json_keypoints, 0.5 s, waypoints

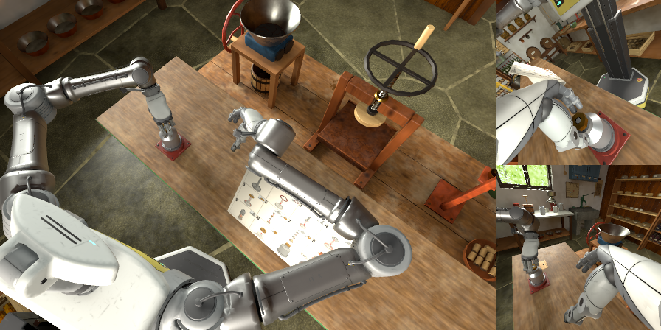R 564 -49 342, -21 45 -87, 90 43 0, 85, tips 10 0 134, 26 102 136, 7 101 135, -11 44 71. L 564 262 150, 0 1 -100, 57 82 1, 50, tips 13 -18 134, 25 -85 135, 7 -84 135, -11 -44 69. Base. Camera 155 -298 1155, 37 18 -91, 44 -90 0
{"right": {"points": [589.4, -103.3, 446.2, 516.2, -71.4, 342.3, 611.3, -26.5, 342.3], "thumb": [10.3, 0.2, 134.0], "index": [25.6, 101.7, 135.6], "middle": [7.2, 101.4, 135.0], "ring": [-10.7, 43.6, 70.8]}, "left": {"points": [564.5, 261.0, 269.9, 584.2, 291.3, 150.2, 544.4, 233.3, 149.6], "thumb": [13.2, -17.8, 133.7], "index": [25.5, -85.2, 135.0], "middle": [7.0, -83.6, 135.3], "ring": [-10.7, -44.0, 69.4]}, "base": [0.0, 0.0, 0.000]}

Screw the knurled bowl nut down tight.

{"right": {"points": [589.2, -102.9, 446.3, 515.8, -71.1, 342.4, 611.3, -26.0, 342.4], "thumb": [9.9, 0.3, 133.9], "index": [25.7, 102.3, 135.4], "middle": [7.2, 101.5, 135.0], "ring": [-11.3, 43.4, 70.3]}, "left": {"points": [564.1, 264.1, 269.5, 552.4, 296.6, 149.6, 575.8, 232.4, 149.4], "thumb": [13.5, -18.2, 133.5], "index": [25.9, -83.1, 135.8], "middle": [7.2, -82.9, 135.2], "ring": [-10.7, -43.3, 70.4]}, "base": [-0.1, 0.0, 0.000]}
